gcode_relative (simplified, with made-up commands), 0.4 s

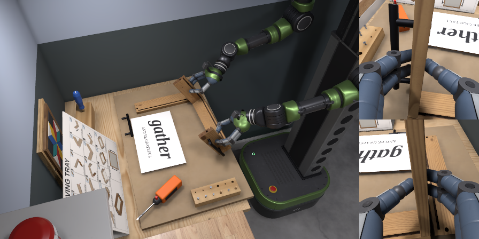R 583 -148 981, 87 -5 -49, -4 -100 5, 9, tips 0 -13 144, 12 13 146, -12 13 146. L 572 153 981, 86 13 -49, 12 -99 -4, 9, tips 0 13 144, 12 -13 146, -12 -13 146. Base. Camera 897 790 1951, -17 -62 -77, -96 29 -3

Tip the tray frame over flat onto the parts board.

T1 G91 G1 X20.3 Y1.4 Z-5.0 A-0.3 B10.7 C0.1 S0.0
T2 G91 G1 X19.7 Y1.2 Z-5.6 A-0.2 B10.7 C0.0 S0.0
